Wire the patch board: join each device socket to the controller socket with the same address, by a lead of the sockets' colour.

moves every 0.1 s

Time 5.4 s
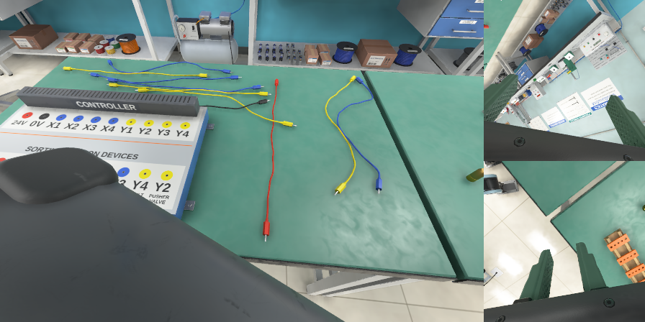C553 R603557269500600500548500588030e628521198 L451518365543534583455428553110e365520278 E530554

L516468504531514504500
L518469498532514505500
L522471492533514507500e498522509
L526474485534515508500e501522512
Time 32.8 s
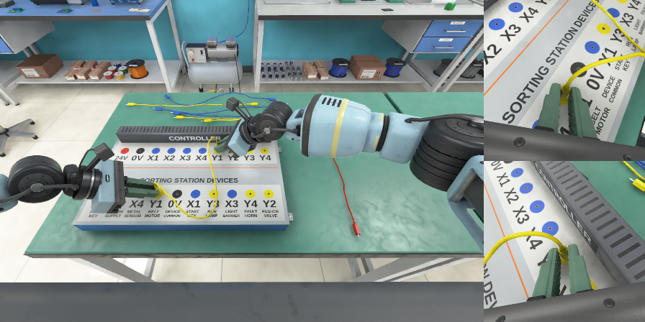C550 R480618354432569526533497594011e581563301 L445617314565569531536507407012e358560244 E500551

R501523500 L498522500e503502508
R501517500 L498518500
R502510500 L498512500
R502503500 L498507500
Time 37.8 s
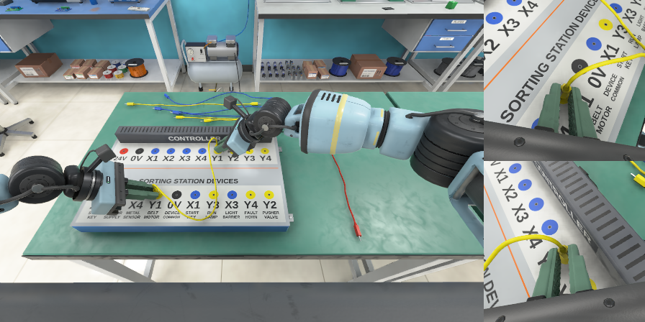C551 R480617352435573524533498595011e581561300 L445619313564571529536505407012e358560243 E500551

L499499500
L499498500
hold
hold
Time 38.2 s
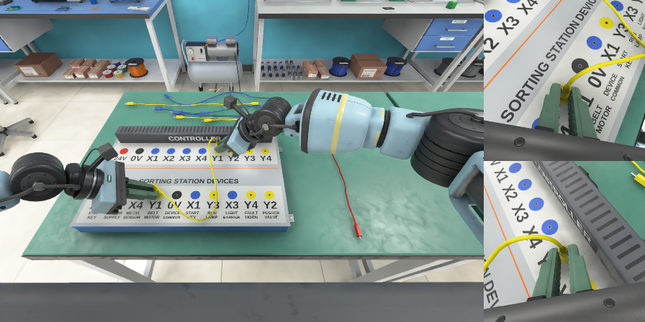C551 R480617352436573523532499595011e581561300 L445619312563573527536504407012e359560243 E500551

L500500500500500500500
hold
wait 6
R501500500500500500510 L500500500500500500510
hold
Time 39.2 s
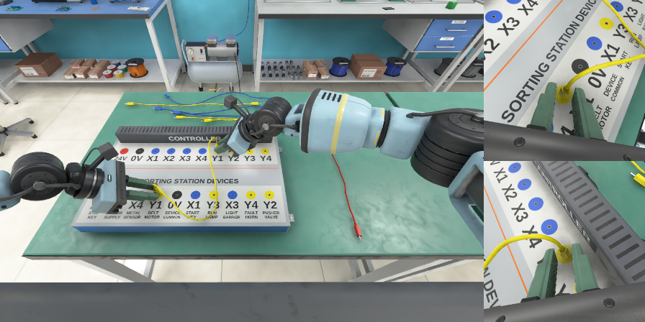C551 R481617352436573523533499595021e581561300 L445618313563573528536504407022e359560243 E500551

R500501500
hold
R500500500 L499500499
R503494499 L497494499
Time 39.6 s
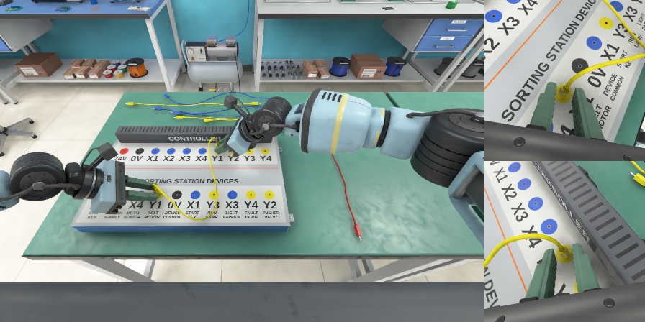C551 R480618352436573523532498595021e581561300 L445618312563573527536504407022e359560243 E500551

R506486498 L494486498
R511476496 L489476496
R516470494499500499500 L486468495500500501500
R523469492499499497500 L486468497500501503500
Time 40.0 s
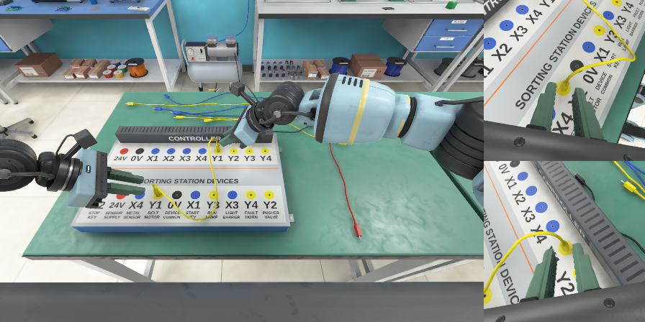C551 R486606350436574523532499595021e587555299 L440607311562574528536505407022e357555238 E500551

R530472490499498494500 L489472500499503505500
R537476488498496492500 L491476503498504508500
R541480487498495490519 L493479505497504510519
R545483486497495489500 L494482507497505511500
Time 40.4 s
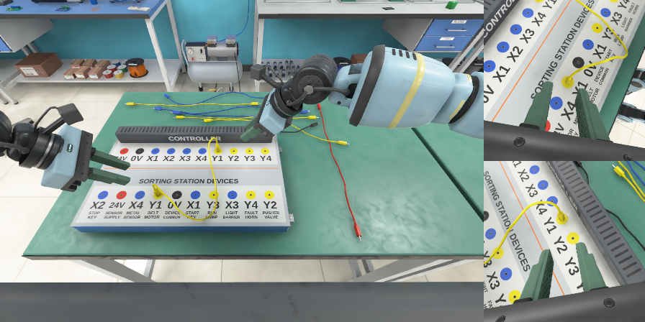C551 R503596345445582518527496596037e598547296 L436596312554582522530506405037e357552240 E500551

R548484485497495487500e525478486 L494483508497505512500
R550485484497494487500e525478484 L494483508497505513500
R550485484497494486500 L495484508496506513500
R551486484497494486500 L496485509496506513500
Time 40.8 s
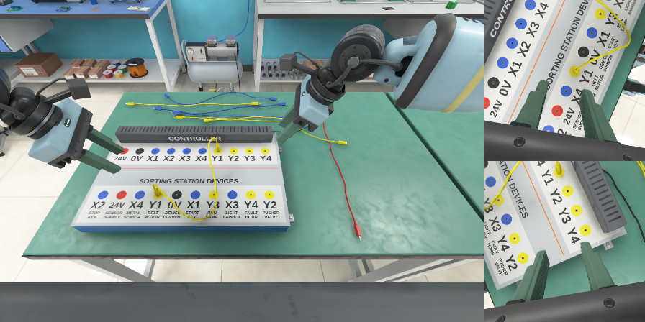C551 R525589338461591512518495598040e609538289 L433589316539591513520505402041e360551250 E500551

R552486484497494486500 L495485510497506514500
R551486485496494486500 L495485510497506514500e514488527
R551486485496494486500 L495485509497506514500
R552486484497494486500e517486481 L495484509497506514500
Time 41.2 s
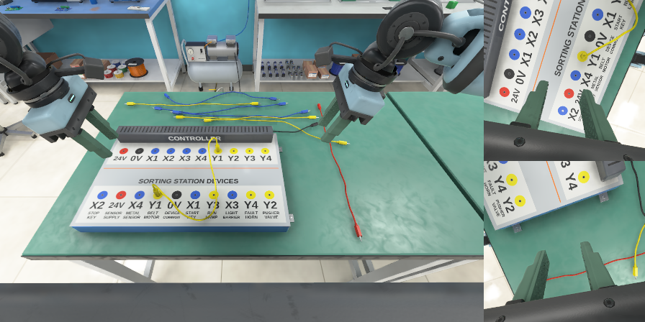C551 R547582332480598505509497600040e617533281 L431582320519598506510504401041e366546262 E500551

R551486485497494486500 L495484509497505513500
R548487486497494487500 L496485508497505512500
R541490488497495488500 L496488507497505511500
R529492492498497491500 L497491506498503508500
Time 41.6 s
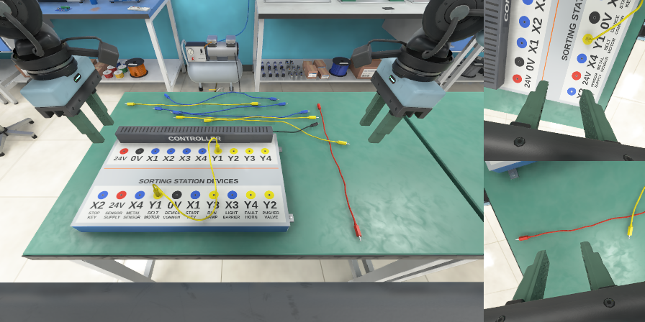C551 R566577326497600501500499600040e624529274 L429576323503600501502501400041e373542271 E500551

R518495495499498495500 L498495504499502505500
R508497498
hold
hold
R500501500
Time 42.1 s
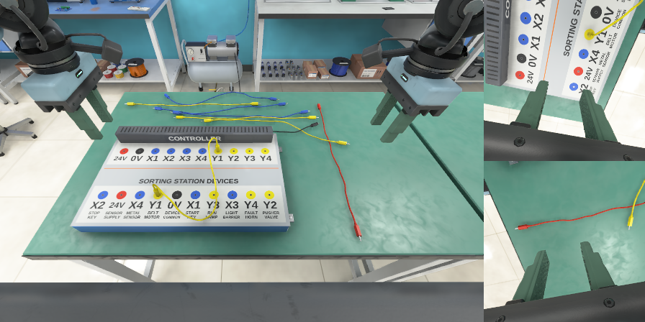C551 R569576325500600500499500600040e625528272 L429575324500600500501500400041e375541273 E500551

hold
B498498499
B495494496
B492490493
R502500499500500500500 B490487490
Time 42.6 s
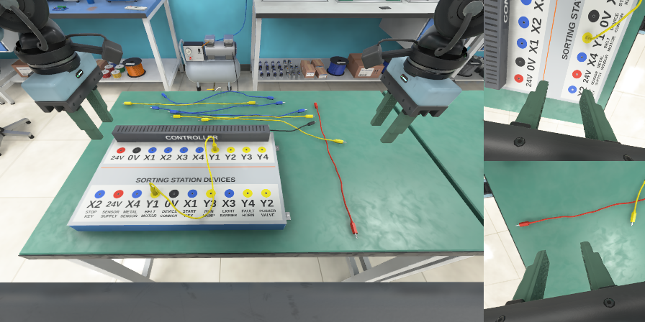C551 R570576325500600500499500600040e626528272 L429575324500600500501500400041e375541273 E500551

B487484488
R500500500 B483481486
B481477483
B478474481
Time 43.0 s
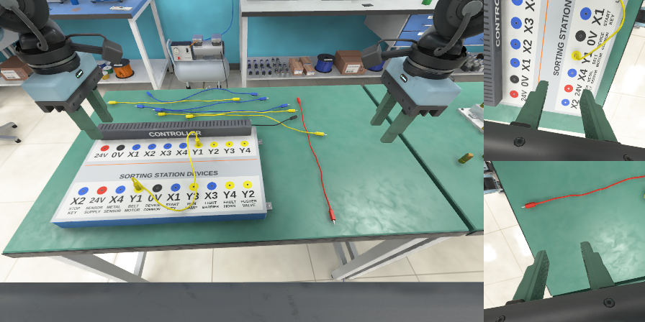C551 R570576325500600500499500600040e626528272 L429576324500600500501500400041e375541273 E500551

B476471479
B474470477
B473468475
B471466475
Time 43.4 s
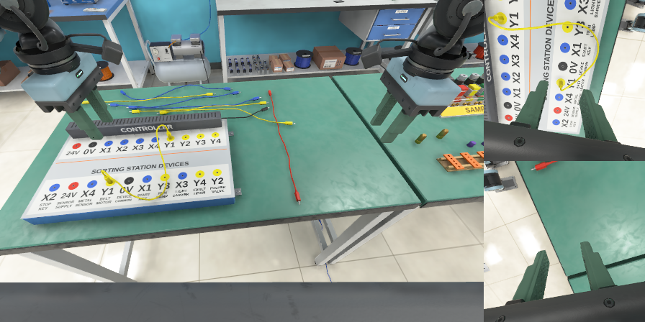C551 R569576325500600500499500600040e625528272 L429575324500600500501500400041e375541273 E500551

B470464474
B469463473
B468463472
B468463472
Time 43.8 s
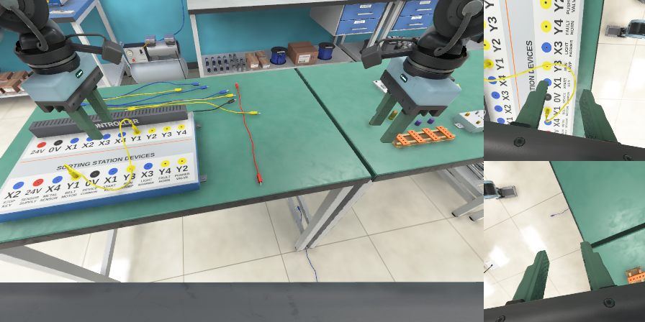C551 R569576325500600500499500600040e625528272 L429575324500600500501500400041e374541273 E500551

B468463472
B468463472
B469463472
B470464473
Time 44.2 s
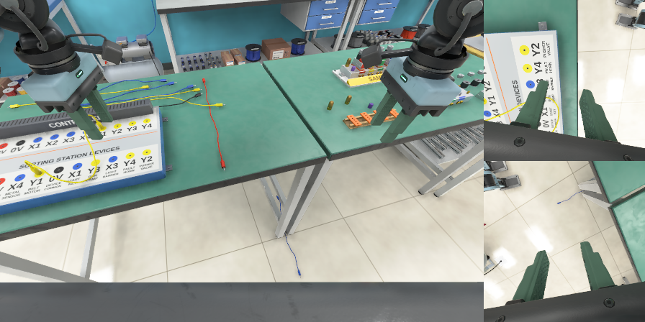C551 R569576325500600500499500600040e625528272 L429575324500600500501500400041e375541273 E500551

B471466475
B472468476
B474470477
B477472479
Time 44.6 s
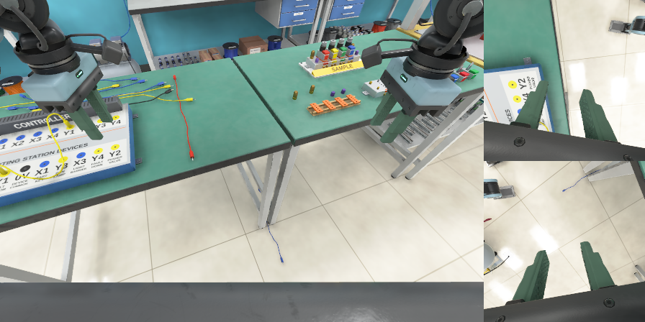C551 R569576326500600500499500600040e625529272 L429575324500600500501500400041e374541273 E500551

B479475482
B482478484
B484481486
B487484488
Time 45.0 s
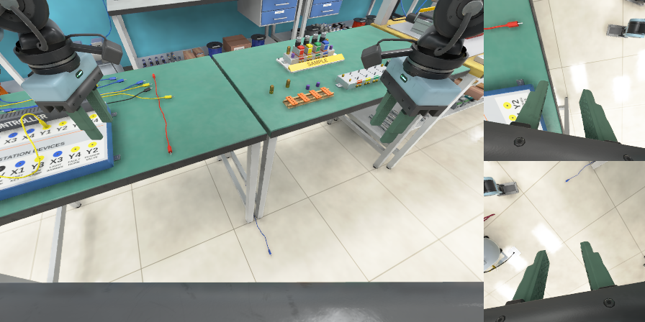C551 R569576326500600500499500600040e625529272 L429575324500600500501500400041e374541273 E500551

B490487491
B493491493
B495495496
hold
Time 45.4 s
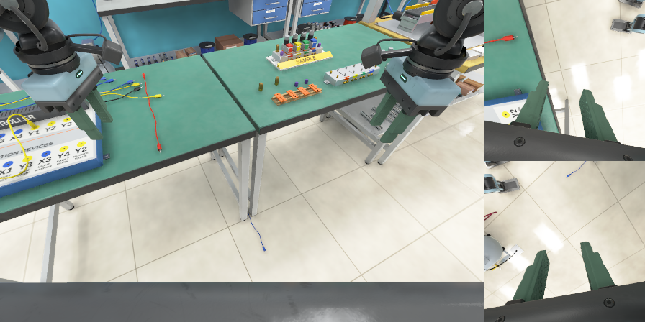C551 R569576326500600500499500600040e625528272 L429575324500600500501500400041e374541273 E500551

hold
hold
hold
hold
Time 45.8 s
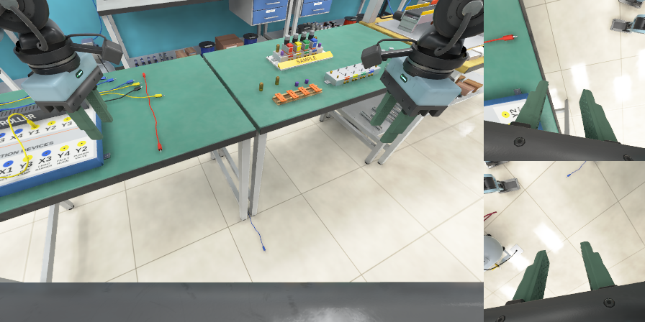C551 R569576325500600500499500600040e625528272 L429575324500600500501500400041e375541273 E500551

hold
hold
hold
R500507498500498500505
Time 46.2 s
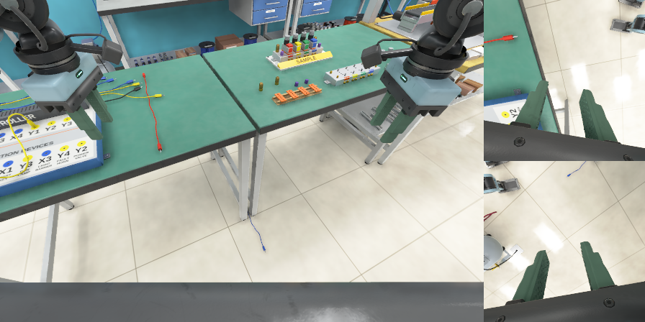C551 R569576325500600500499500600042e625528272 L429575324500600500501500400041e375541273 E500551

R499516496500496500500
R499529492500493500500
R499539489500489500500
R499548487500487500500
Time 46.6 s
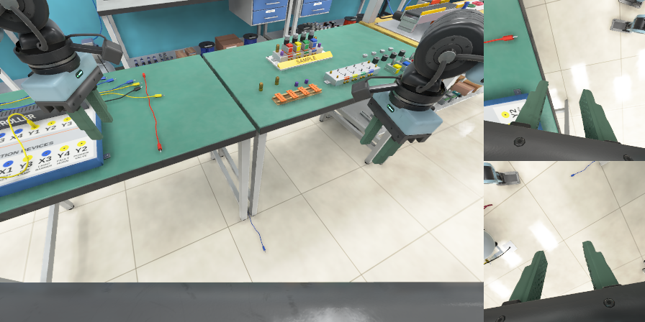C551 R569590322500600500486500599045e627534271 L429575324500600500501500400041e375541273 E500551

R498551486500487500500e505517497
R498553485500486500500
R498553485500486500500
R498553485500486500500
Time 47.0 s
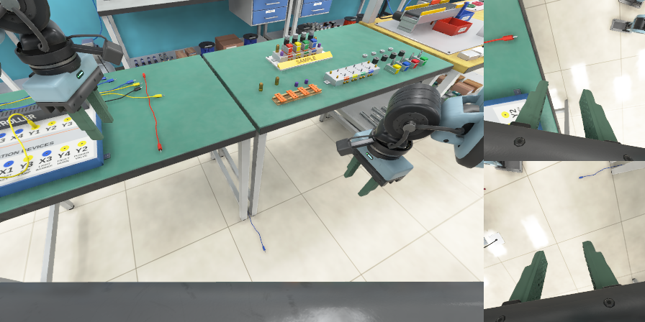C551 R568614316501600500465500594045e629542271 L429576324500600500501500400041e375541273 E500551

R498552486500486501500
R498552486500486501500e499518502
R498552485500487500500
R498552485500486500500
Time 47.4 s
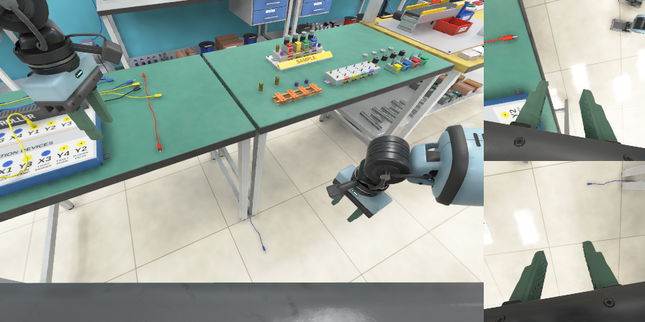C551 R567634310500600500449500586045e628551271 L429575324500600500501500400041e374541273 E500551

R498552486500486500500
R498553486500486500500
R498552486501487500500e490522506
R498553485500486500500e489522506
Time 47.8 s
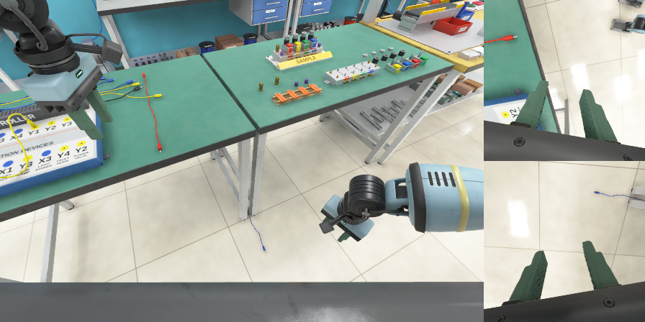C551 R567658304500600500432500573045e625562274 L429575324500600500501500400041e374541273 E500551

R498552486500486501500e488524506
R499553485500486500500
R499552486501486500500
R498552486501487500500
